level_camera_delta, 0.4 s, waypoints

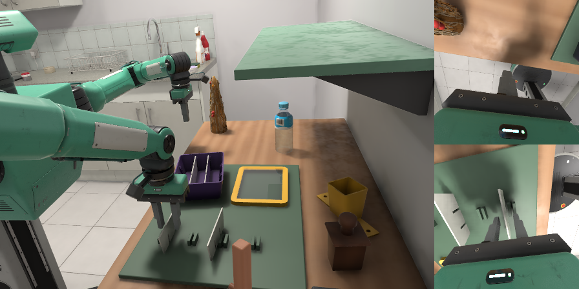R -159 461 607, 0 100 0, -98 0 19, 30. L -156 388 1144, 1 100 -1, -20 -1 -98, 0. Base. Camera 514, -4 41 91, 100 10 0

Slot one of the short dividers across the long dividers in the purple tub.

R500499500500500500470 L500500500 B500500500
